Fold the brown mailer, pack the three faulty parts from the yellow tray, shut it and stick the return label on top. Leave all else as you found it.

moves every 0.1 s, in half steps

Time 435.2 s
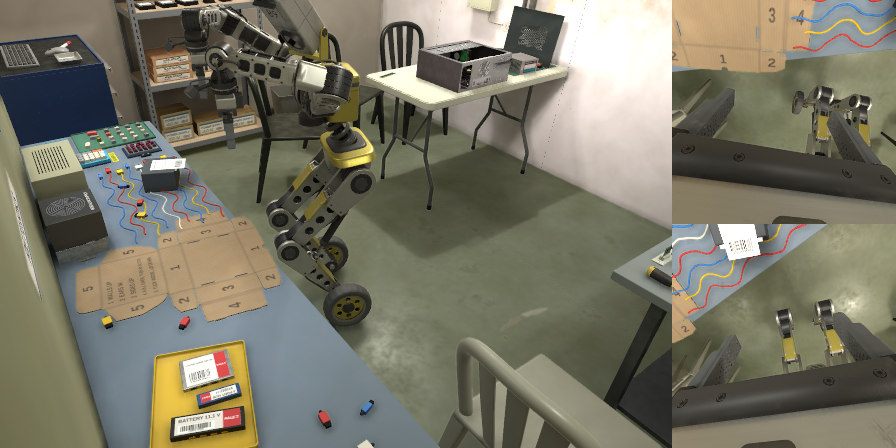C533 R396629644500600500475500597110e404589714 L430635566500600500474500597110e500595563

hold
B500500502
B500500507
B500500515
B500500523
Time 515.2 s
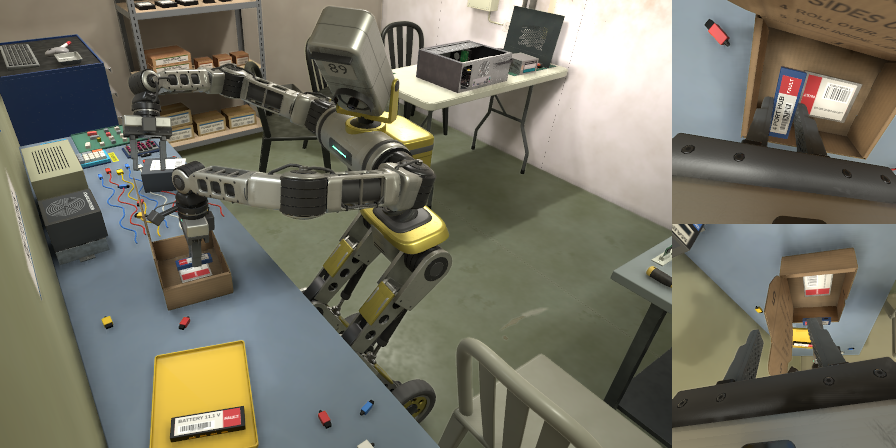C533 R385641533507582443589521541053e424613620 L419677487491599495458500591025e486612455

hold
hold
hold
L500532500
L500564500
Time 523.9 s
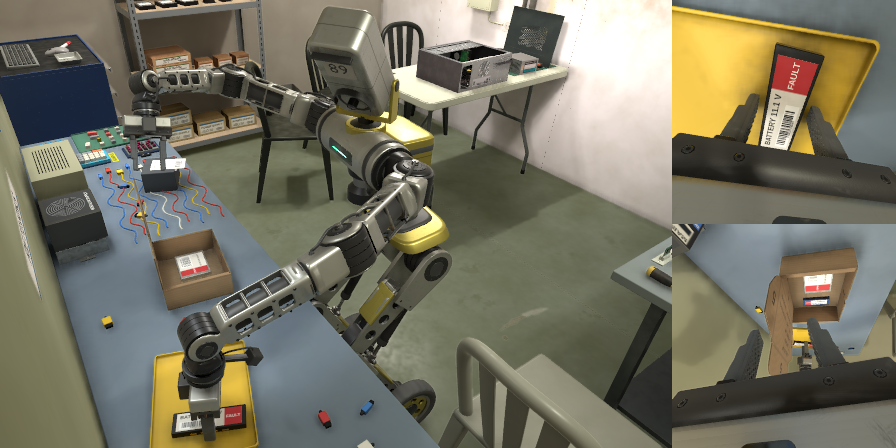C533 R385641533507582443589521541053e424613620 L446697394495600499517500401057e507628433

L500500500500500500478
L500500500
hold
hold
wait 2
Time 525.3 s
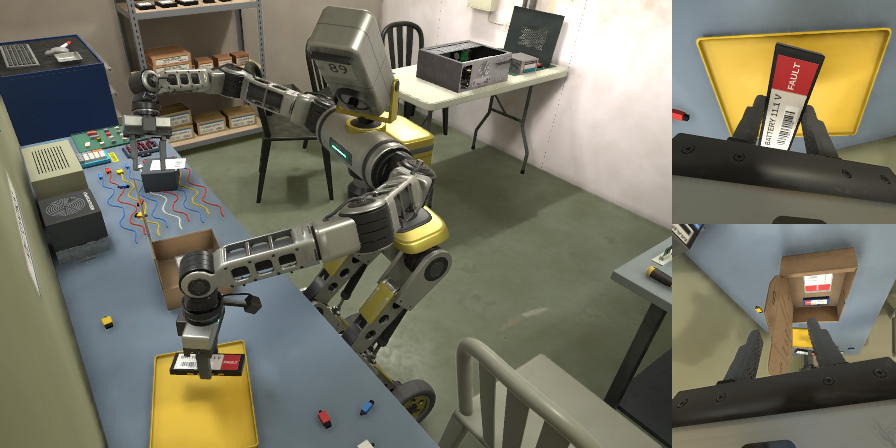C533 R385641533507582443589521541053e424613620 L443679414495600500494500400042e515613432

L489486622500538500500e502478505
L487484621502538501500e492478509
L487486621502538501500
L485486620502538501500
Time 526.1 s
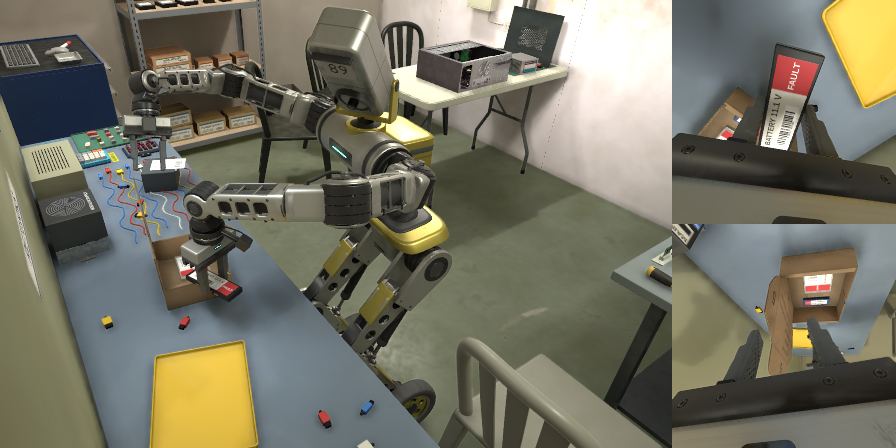C533 R385641533507582443589521541053e424613620 L435674465496600503440500420042e504606440

L443508606502542501500e425502561
L440508604500542500500
L440510604500542500500
L442508600502540501500
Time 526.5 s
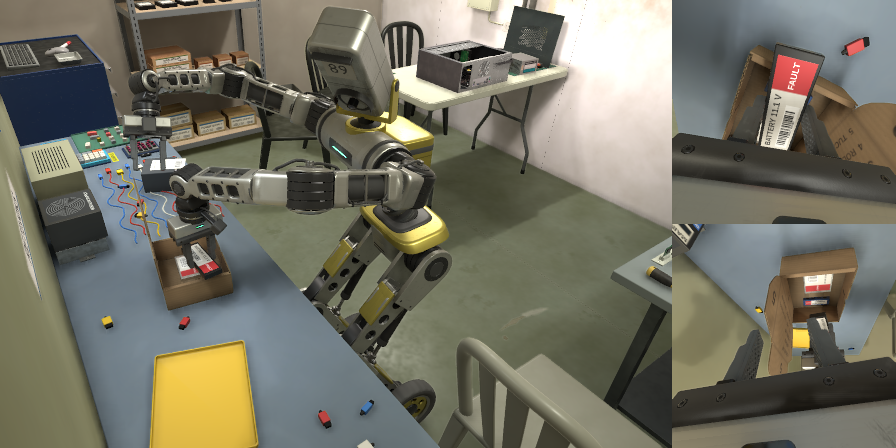C533 R385641533507582443589521541053e424613620 L422676488498600504418501442042e488609455

L453508584501532503500
L466506561499524502500
L482502531500514500500
hold
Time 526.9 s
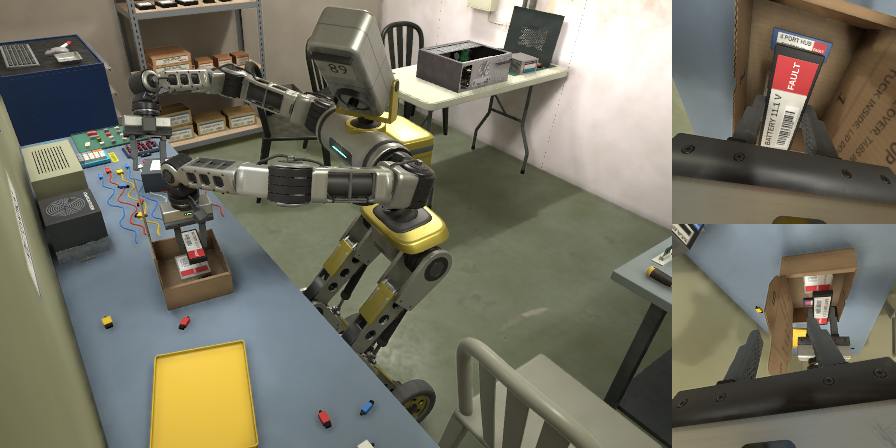C533 R385641533507582443589521541053e424613620 L415678501498600505409500459042e479612466

hold
hold
L499526497
L499554497
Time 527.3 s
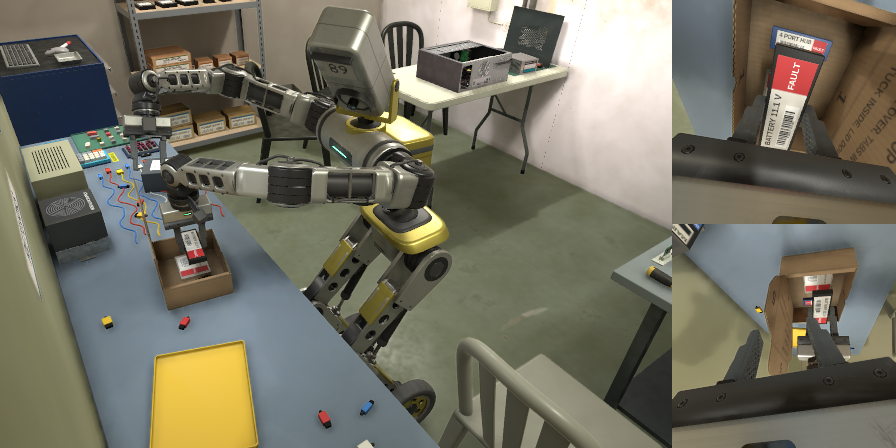C533 R385641533507582443589521541053e424613620 L414679501498600505409500459042e479613466

L501568498
L500562500
L500548500
L500534500499500502513
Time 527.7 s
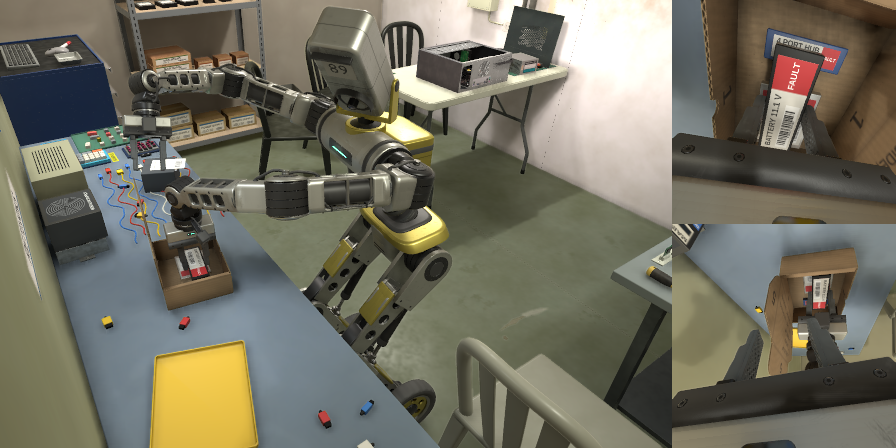C533 R385641533507582443589521541053e424613620 L414692501498600505409500459042e478620466

L500516500
hold
L500500500
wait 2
L506452501
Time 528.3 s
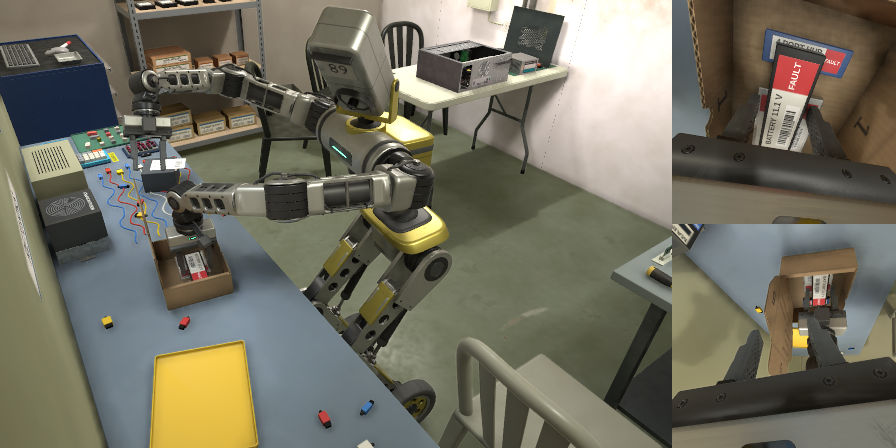C533 R385641533507582443589521541053e424613620 L415695501498600505409500459055e478621466

L513404501498500503500
L512382491494500510500e530418483
L507386479490500517500
L503386470486500522500
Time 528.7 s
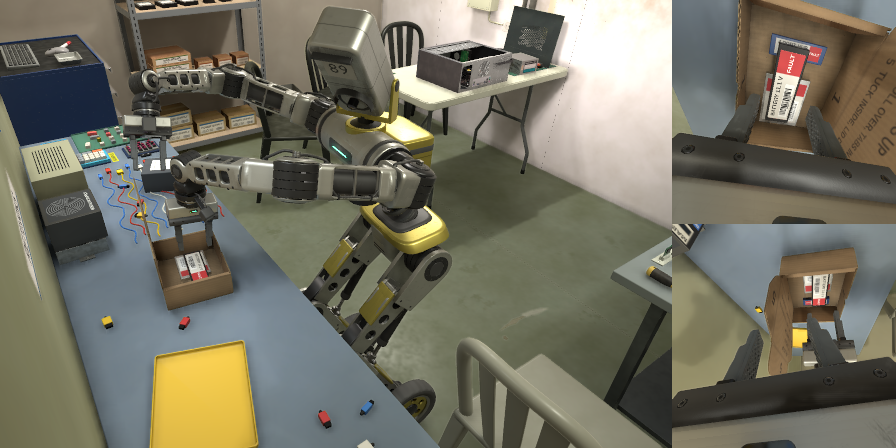C533 R385641533507582443589521541053e424613620 L417672499490599501409491459055e483606462

L502386467485498523500
L501386466486498524500
L498386467487500523500
L486388464488500518500
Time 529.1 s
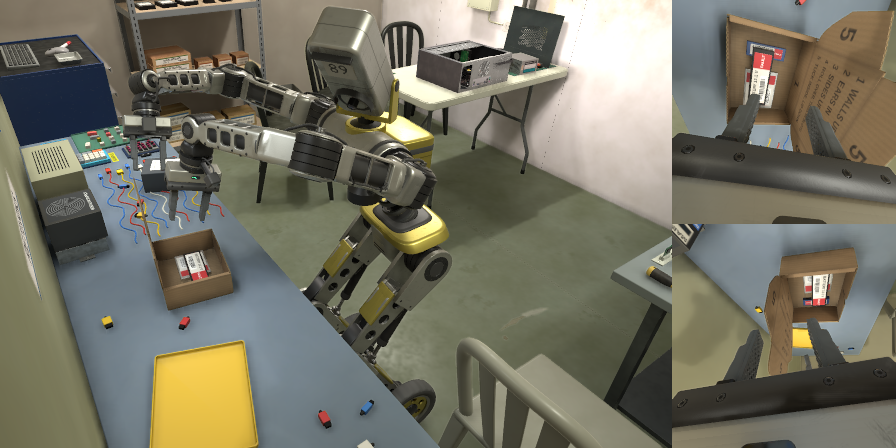C533 R385641533507582443589521541053e424613620 L417648492473596490413471460055e493593459

R501502498 L469394465488500516500
R501514489 L447410459492500514500
R502528480 L434432454493500512500
R502528480 L434466458495498509500
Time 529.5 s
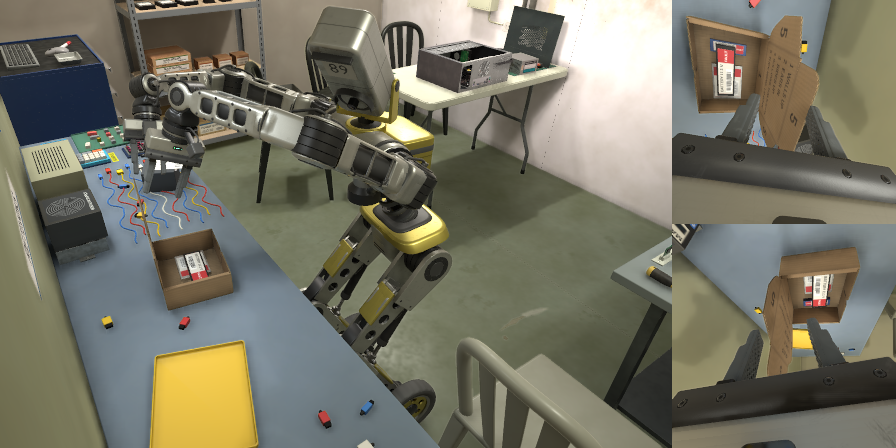C533 R386644531507582443589521541053e423614619 L407628483463591484417459463055e493589463

R502520485 L447494468496498507500
R501510494500502500500 L469504482
hold
hold
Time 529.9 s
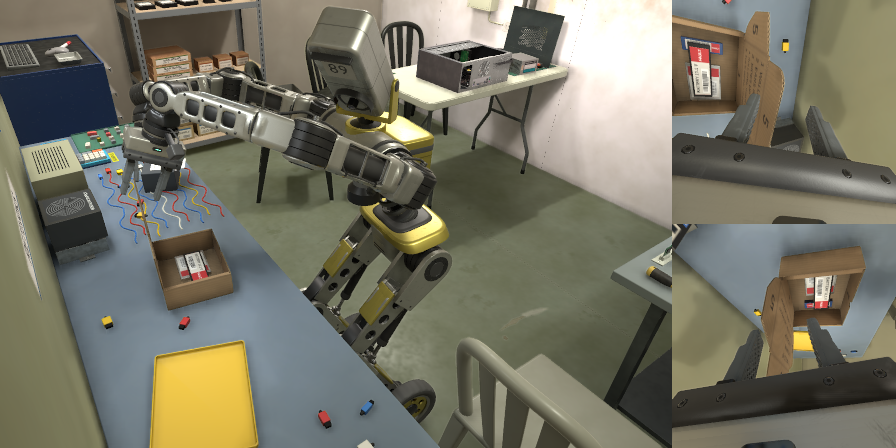C533 R386647529507582443589521540053e423614618 L400628479460590482418456463055e489591466

hold
L500526500
R497500501500498500500 L503550502500500500491e503506486
L524556511
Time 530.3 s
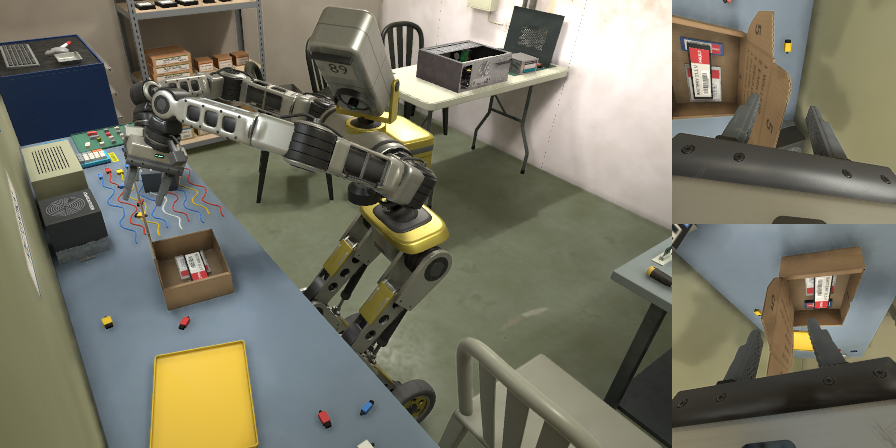C533 R386647529507582443589521540053e423614618 L400633479460590482418456463048e489592465

R500506496500500500487 L546544521500500500482
R505528480 L551524524
R505556462500500500473 L542510519500500500492
R504560461 L524504511
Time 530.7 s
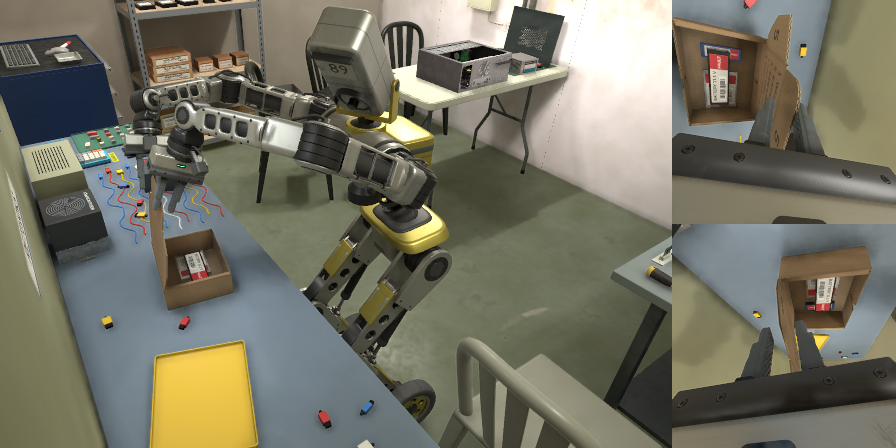C533 R386653525507582443589521541025e421617616 L409639483460590482418456463022e495590459

R503544470500500500475 L508500502501500498477
R503520483 L502500501
R501510494 L497500501500500500500
hold
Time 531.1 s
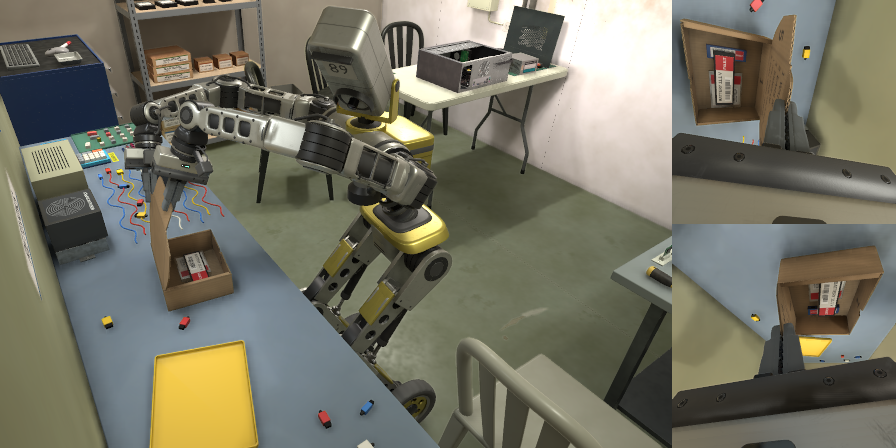C533 R386657521507582443589521540002e421618614 L411639483461590482418457462001e495590459

L498500503497502505500
L500506504490500522500
L506510506481500542500
L509516505472500558500
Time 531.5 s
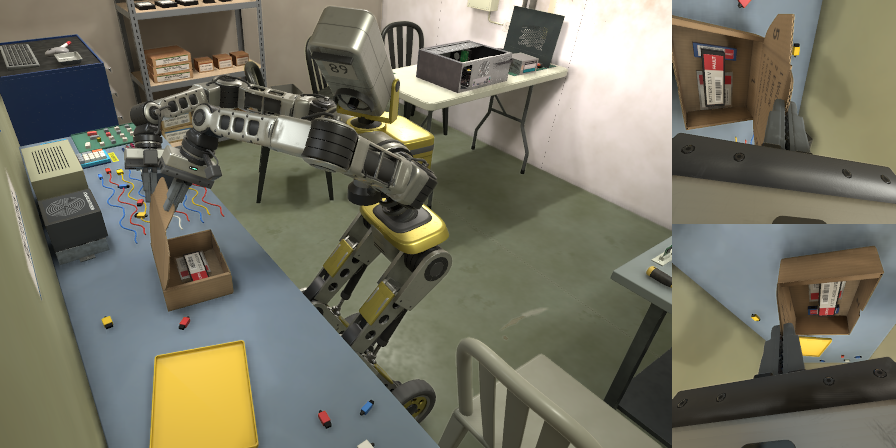C533 R386657521507582443589521540002e421618613 L412640484447581476426442465001e500587457

L510518506468500565500
L508522507468500565500
L504522505468500565500
L502522505470500561500
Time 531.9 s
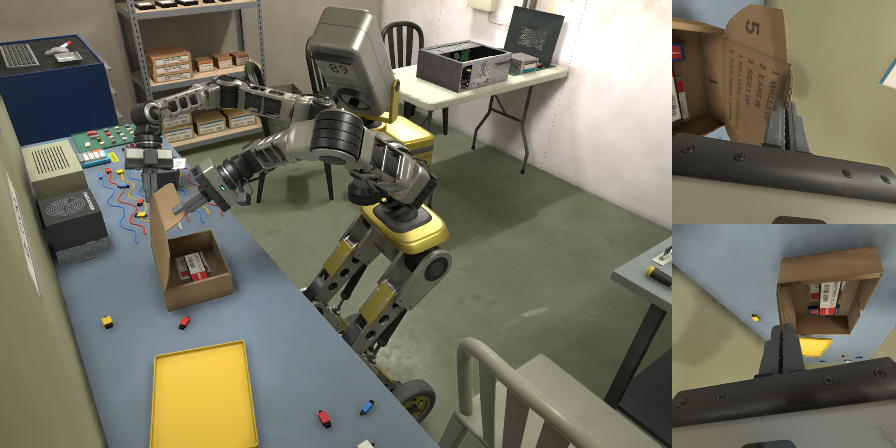C533 R386657521506582443589521540002e420618613 L414643485417540462464408483001e500585458

L498522503472500558520
L495532504481500542500
L498542503489500524506e451544525
L496516503497500505500e486508513
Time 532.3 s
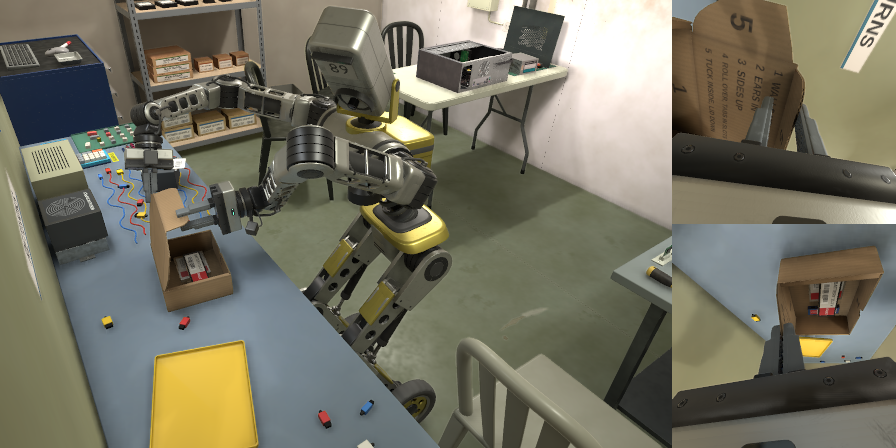C533 R387657521506582443589521540002e420618613 L415649485409506458495400497026e489595463

L497478501504500489504e524470493
L502464501515500465500e557444479
L511466501524500445505e573438472
L526458507529500436500e579456457
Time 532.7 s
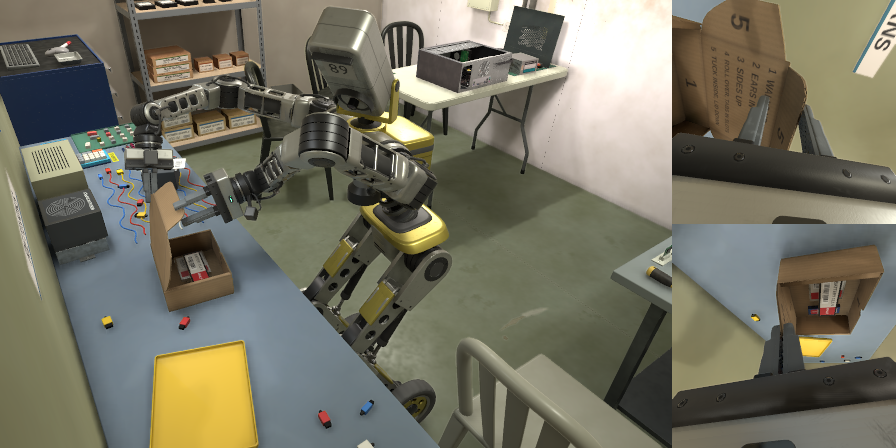C533 R387657521506582443589521540002e420618613 L416643486413529460473404488035e498586460

L537446507532502435500e572488442
L542462471540512445500e581524412
L539490423548520456503
L531510396553524463500
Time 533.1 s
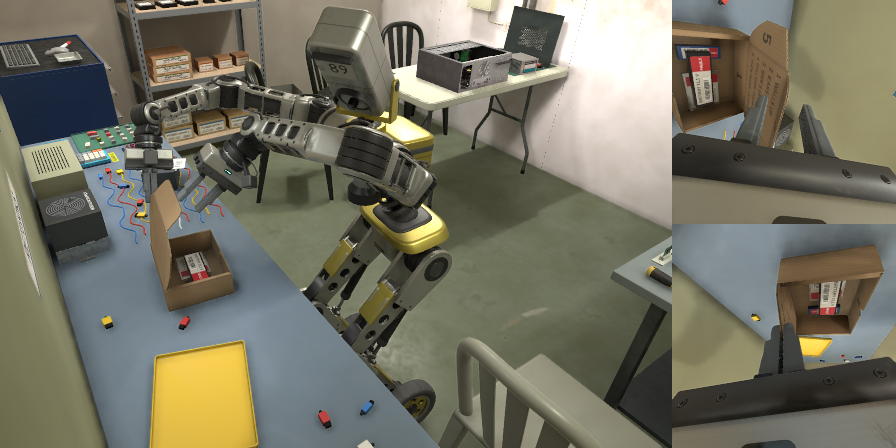C533 R387657521506582443589521540002e420618613 L424635479431570481437429467038e516589443

L523520398555524467500
L494536421555524467500
L464552445554524466500
L452556471548522472500
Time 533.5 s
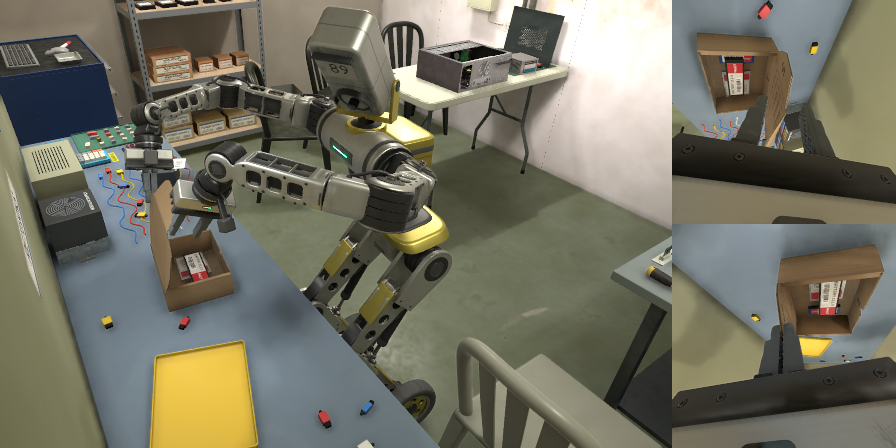C533 R387657520506582443589521540002e421618613 L423642462450584523417463457038e520605433

L457546483537518479500
L471528491522510489500
L486510497509504496500
hold
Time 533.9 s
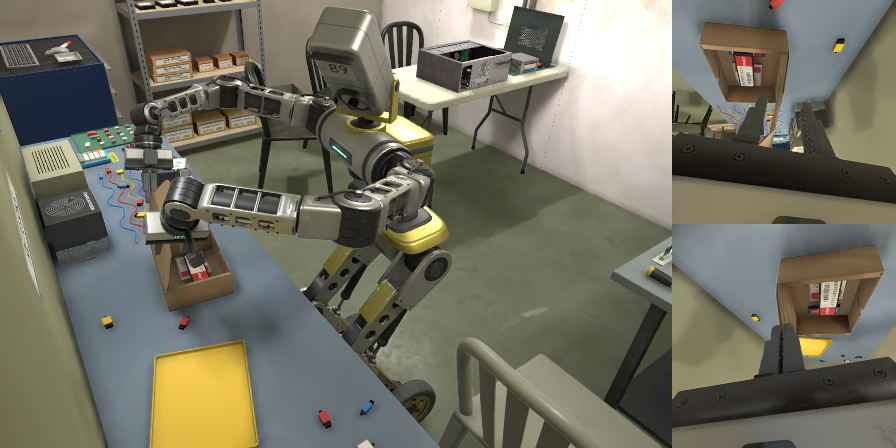C533 R387657520506582443589521540002e420618613 L417648460462582543411479460038e509613435

hold
hold
hold
hold
L497502496
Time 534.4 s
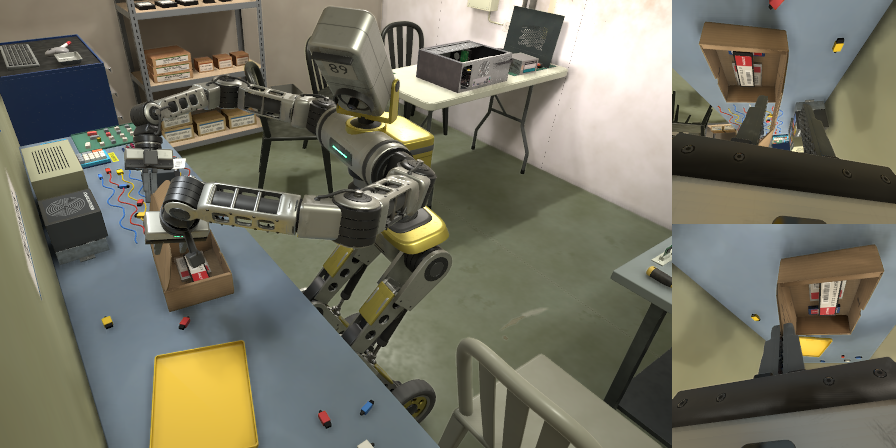C533 R387657520506582443589521540002e420618613 L417648459461582543411479460038e509612435

hold
hold
hold
L492520509498498499497
L483540518498498499492
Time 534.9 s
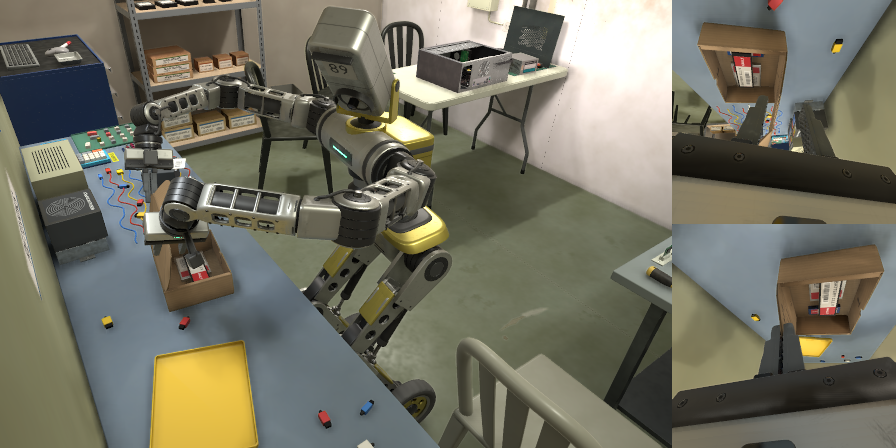C533 R387657520506582443589521540002e420618613 L416649460461582542411479459035e509613435

L479552521500498500500
L481546517502496501470
L489528512
L494510506
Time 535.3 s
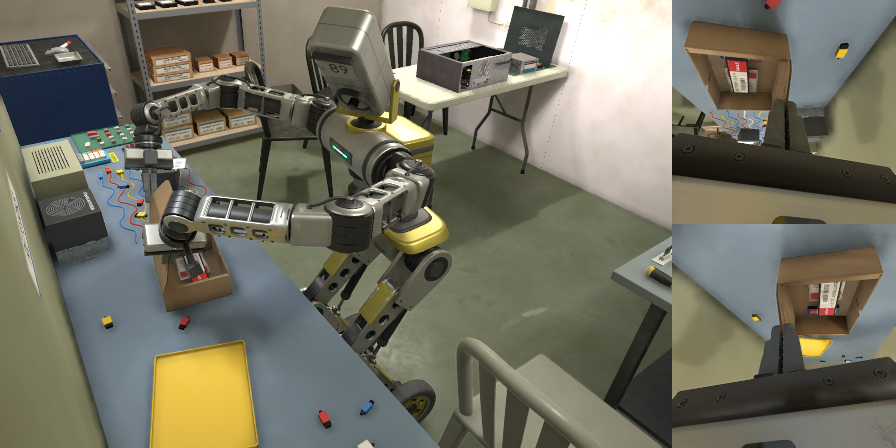C533 R386657521506582443589521540002e420618613 L413657463460582542412479457002e507616435

hold
R501510498501502498500 L497510505501498498500
R503510499497514496500 L501510507503482499500
R504512500493532496500 L506512510508462502500e534484485
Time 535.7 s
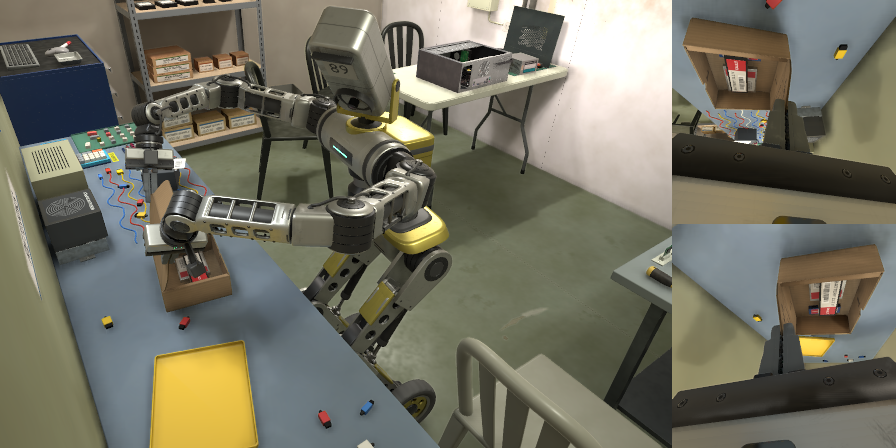C533 R387657521504581442591521536002e421618614 L413657463457581540415479452001e508616435

R512514500490554494500 L510512515510442503500
R516514500486570492500e519470543 L511512518513430505500e545454493
R520514497486568492500e518460529 L510512519513434505500e529444505
R519512495489560491500 L506510517512442502500
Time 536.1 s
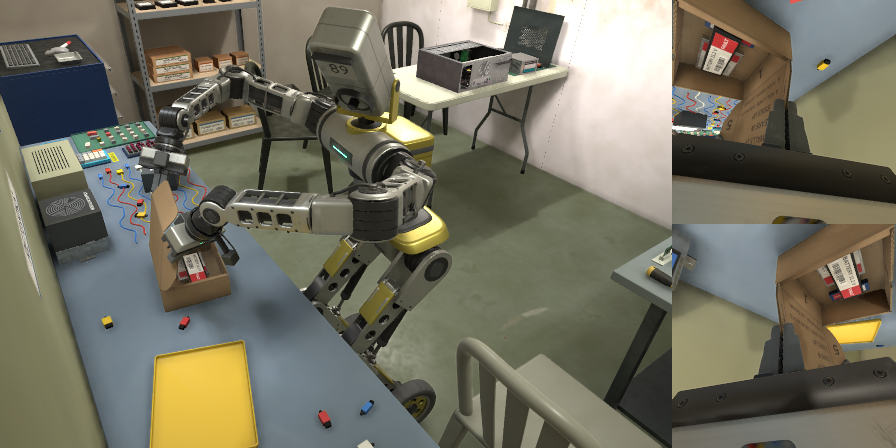C533 R390658521480576438598519492002e425613623 L416658466438575523446481418001e518607433

R517512494491554492500 L505510516511444501500
R517512494491554492500e497498489 L505510516511446501500e489468519
R517512491491554492500e487520482 L503510515512446500500e482500508
R515512490491556491500e484518468 L500510516513442501500e469516506
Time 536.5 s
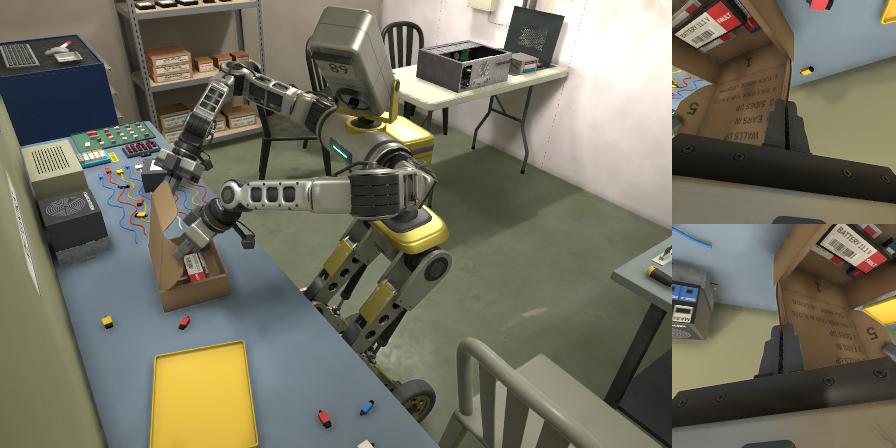C533 R393659520458572444587513452002e424612622 L417659469430572503483487402001e517600436

R515512485490564490500e482502446 L499510518515432502500e452508521
R516512484487572490500e482492426 L498510520514426503500e439496535
R516512484485572494500e485492416 L497510517514428508500e434494543
R518516487484560500500e487500424 L503514515509440512500e443498541
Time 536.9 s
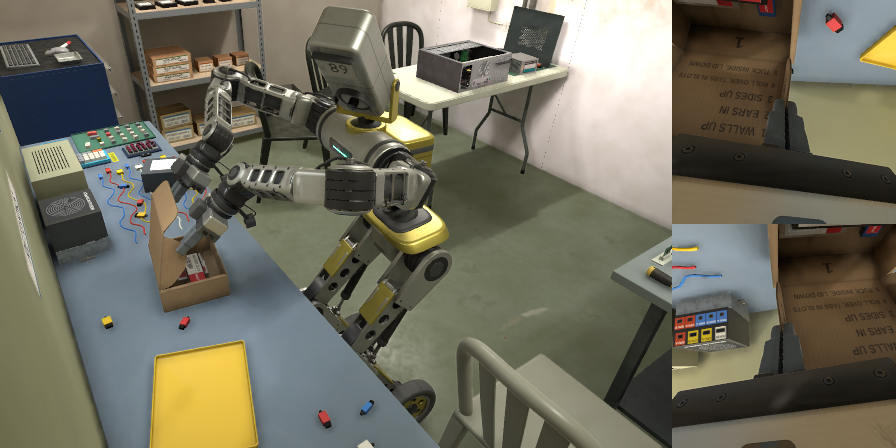C533 R396659517437569463554503416002e421611608 L417659473432569475532497405001e506600442

R522522498482538513500e492512449 L512520511501462523500
R526530507482516524500e493522476 L522526510492480530500
R526534515483504530500 L527530508487494532500
R523534515485500531500 L526530507482500531500
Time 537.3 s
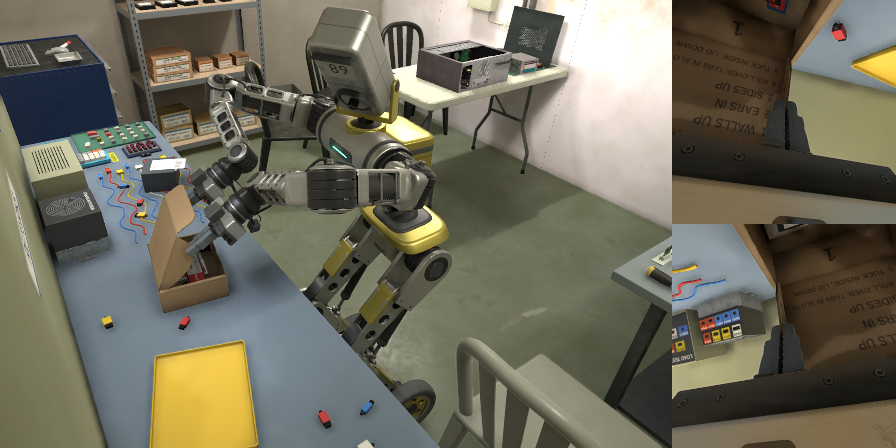C533 R402663517421550465539498408002e419615601 L420663477423550460548503412001e499604445

R523534513487498527500e496518475 L522528506484502528500
R516528512490498522500e505472459 L519524504487500523514
R509518509494498510500e509464464 L512512500493500512500
L515496502
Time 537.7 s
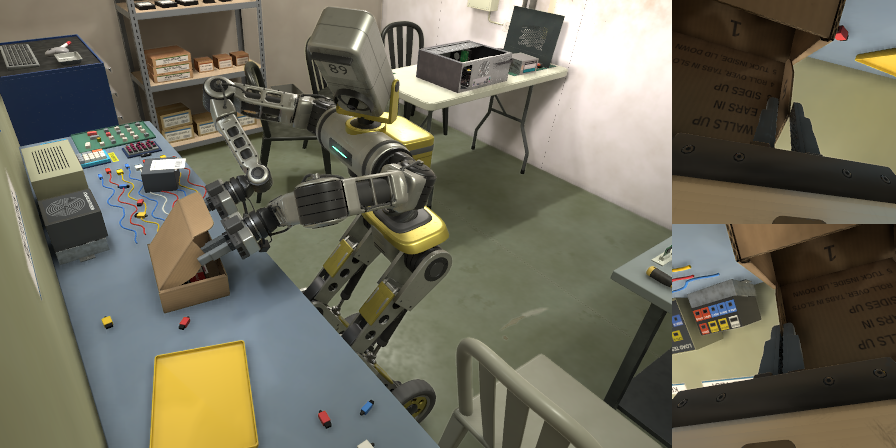C533 R405668519414531460542498409002e420613594 L424668478415532457546503411015e495611446

L540472515e512474500
R501506503 L560454515503502490503
L559450476509508468500
L545456448512518450509
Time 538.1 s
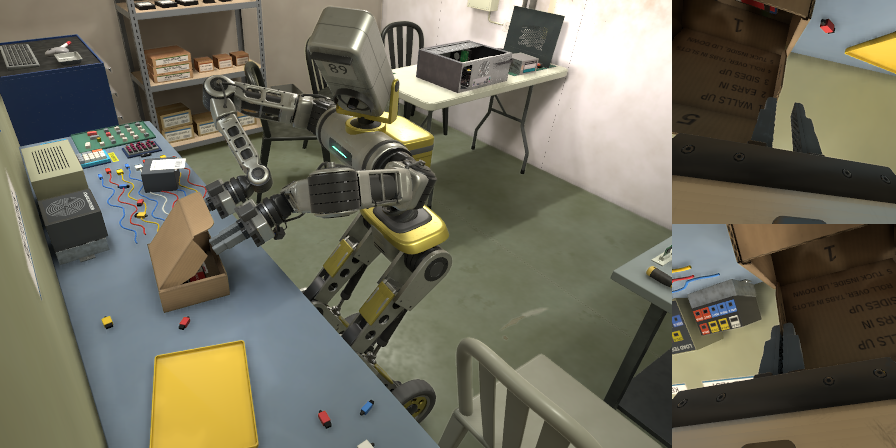C533 R405668519414531460542498409002e420613594 L435660477418541460544500410018e505602441

L525460468504540452500
L507464499494556462510e607466477
L501468510490560469500e576468495
L503468511489558471509e556472502
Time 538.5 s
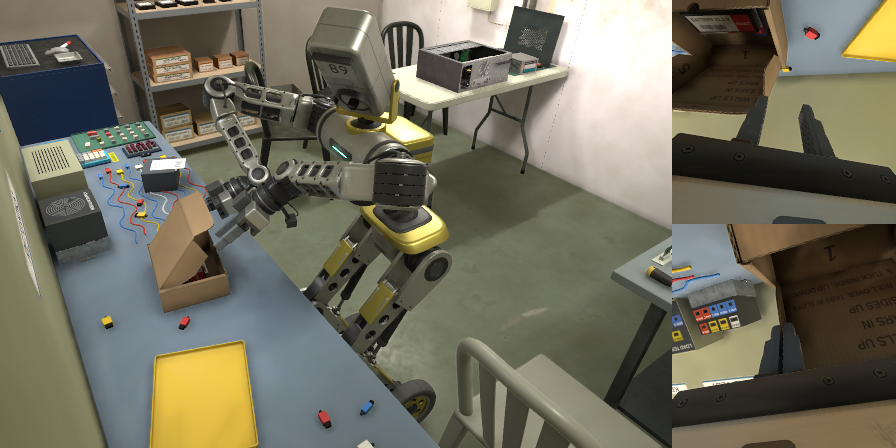C533 R405668519414531460542498409002e420613593 L438652474425565486509490401037e529594435

L503470511491558472500
L501470510491556472500e515504494
L493476512490556469509e481516494
L481490522488558464500
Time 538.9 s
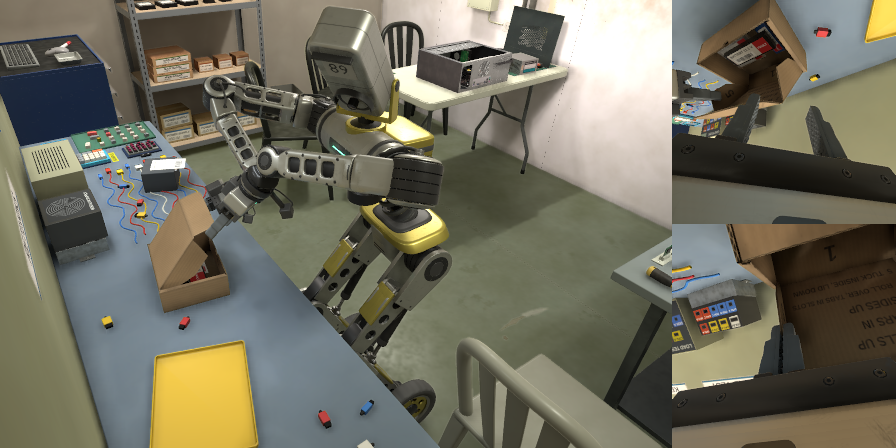C533 R405668519414531460542498409002e420613593 L438646476440579509467486407055e533594434

L466500532489562457508
L454506536490560456500
L449508538490558456509
L449506533491556458500
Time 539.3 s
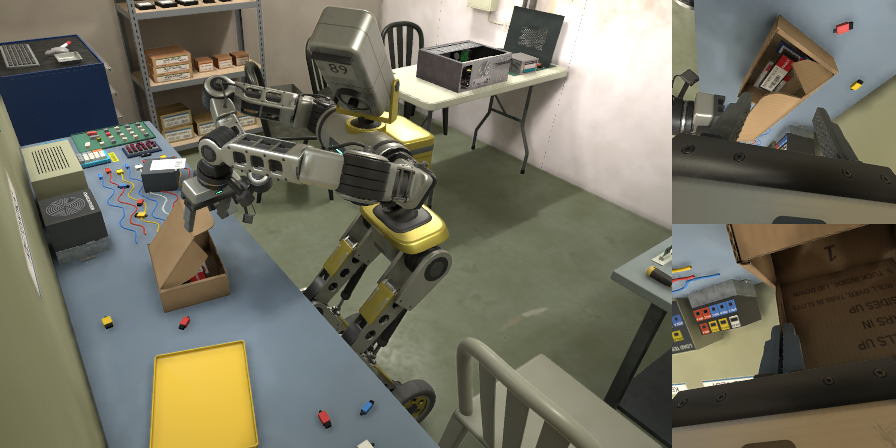C533 R405668519414531460542498409002e420613593 L429646483475594522428497431072e509595443

L454504529491550463504
L462504522493540471500
L473502515496528479500
hold
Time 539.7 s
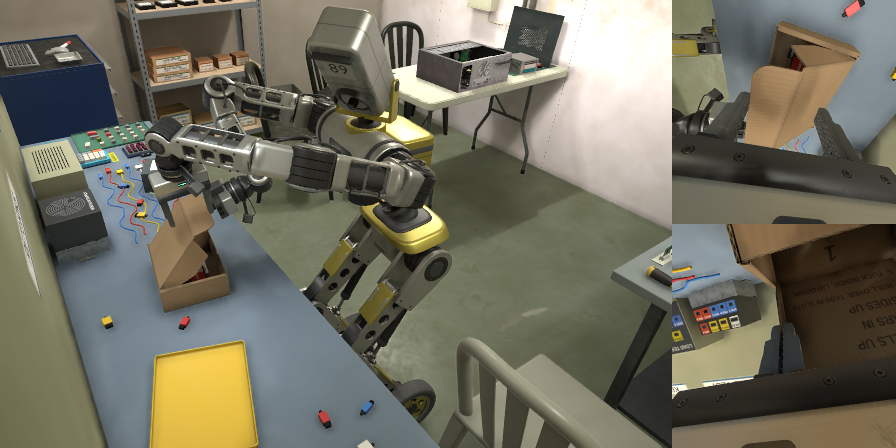C533 R405668519414531460542498409002e420613593 L421647488505598521411514456076e488600459

L496500500
hold
hold
L496516495500502500500
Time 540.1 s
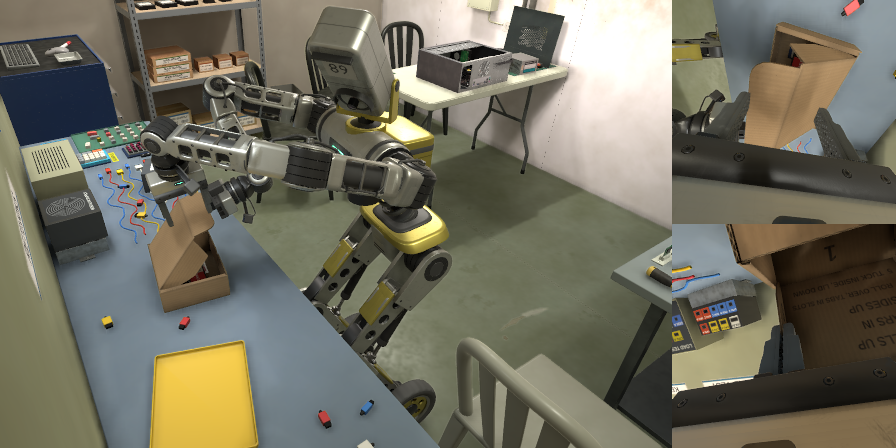C533 R405668519414531460542498409002e420613593 L421647488505598521411514457076e488600460

R499506502502502497514 L491530492500504500500
R500506504 L492530493
R502496508 L498520499
R530474519 L502514501
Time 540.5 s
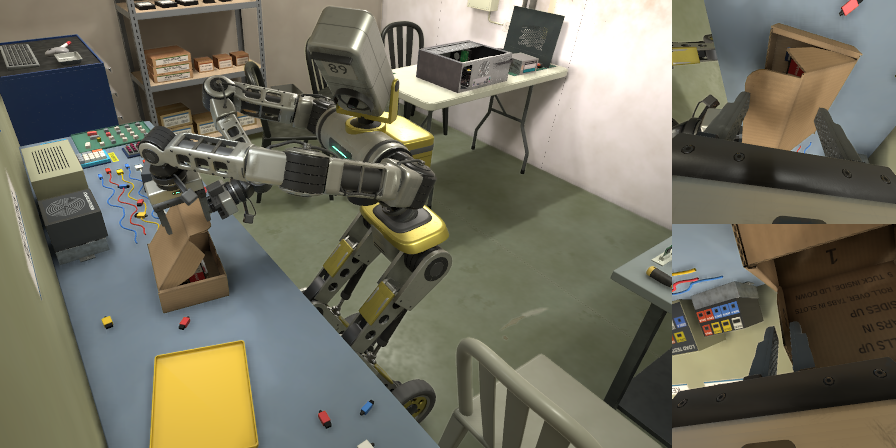C533 R405668520414532461541498409016e420613594 L420652487506598521410514459077e487603460

R553458532503498495500e509468521 L502510501
R530470544519486483500e517452576 L503506502
R494494552534474468503e531452632 L503504502
R477506554540466461500e541476656 L502504501
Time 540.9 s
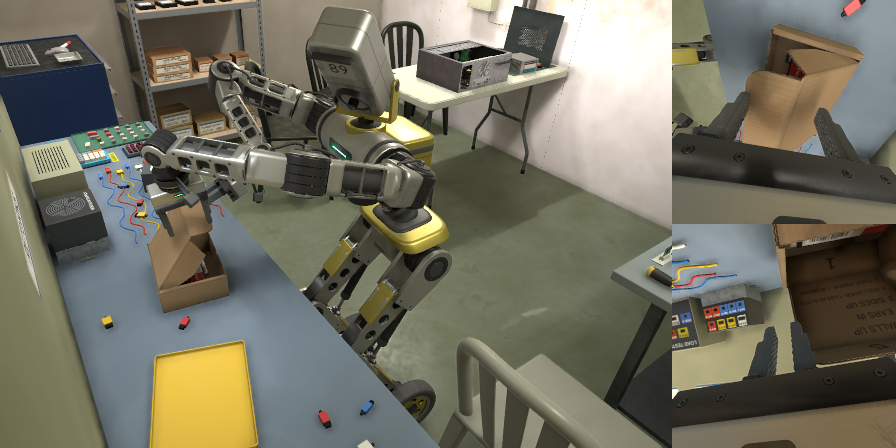C533 R410663529423547458550505413019e423605609 L420653488506598521410514459076e487603459

R479508546541460463517e543498632 L502504501
R479510521534450473500e532516594 L503506502
R479514497526442482517e518522554 L503506502
R479516488523438488500 L503506502
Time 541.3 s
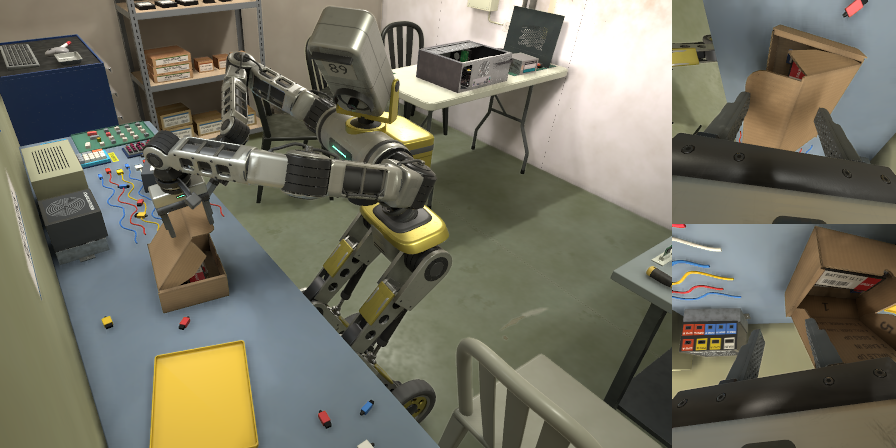C533 R406665534451572451577511438053e430607630 L421654488506598521410514458076e487603458

R482516488521438491517
R482514488518440492500 L502506501
R482514488518440492517e484522484 L503506502
R482516488518438492500 L503506502
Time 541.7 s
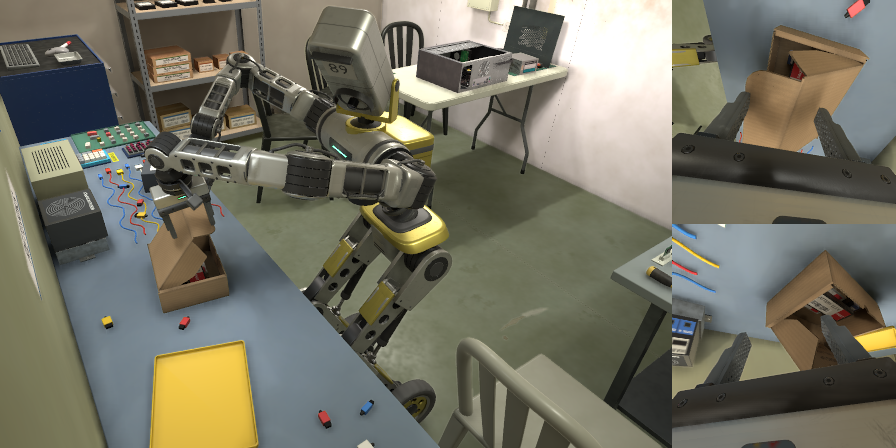C533 R401668531478582447597511478087e429608629 L422655488506598521410514459076e488603458

R481518489519436490517 L502504501
R481516489521434491500 L502504501
R483518490521434491505 L502506501
R494534474516446493500 L502506501
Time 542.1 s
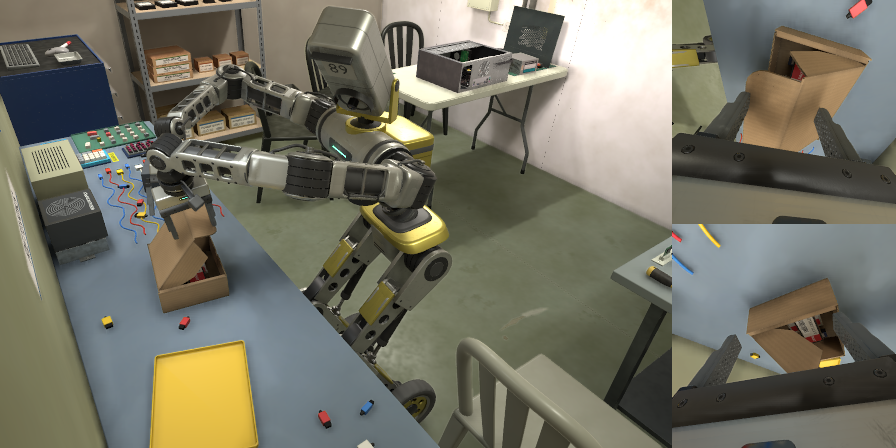C533 R397672529508590457596504526109e423613618 L422656488506598521410514459077e488603457

R511558447510466494500 L502506501
R517562450505482498500
R509546475 L502504501
R499532497
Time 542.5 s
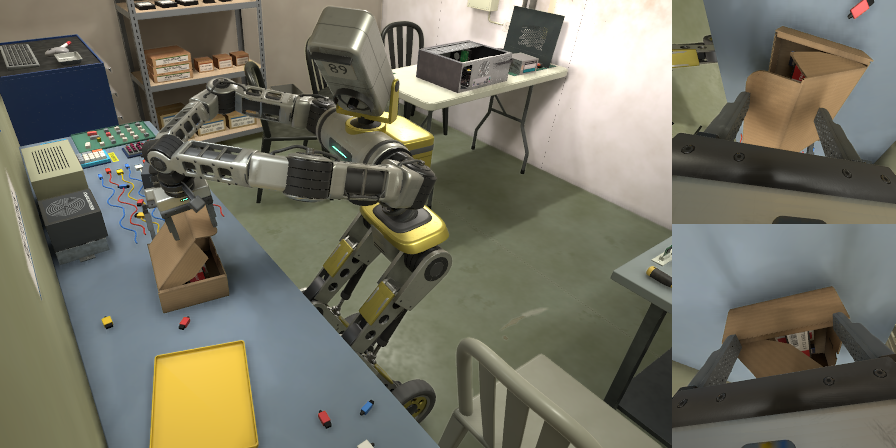C533 R399683521517592464591500542109e419619605 L422656489506598521410514458076e488603457

R500530500 L500502500500500500495
R501532503 L500508500
R501532503 L500520500500500500491
L500528500
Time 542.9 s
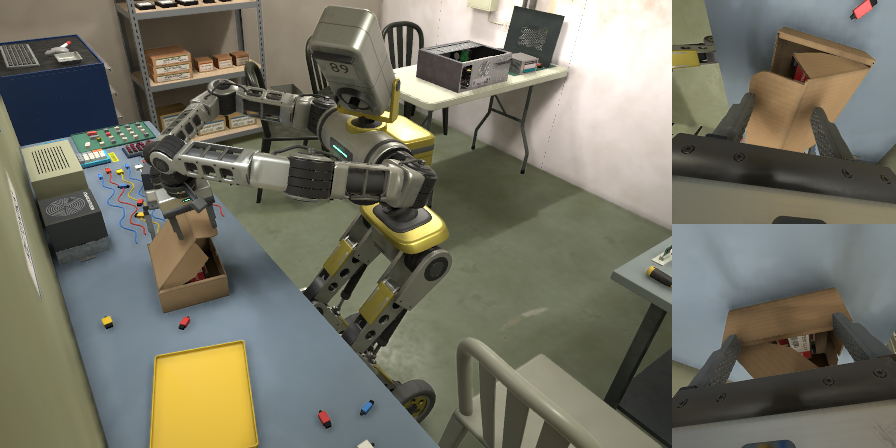C533 R399683521517591461591501542109e419620606 L423658489506598521410514459066e488604456

L500530500500500500494
L498530499496500507500e509496491
L495530497490500517492
L493526496486500529500
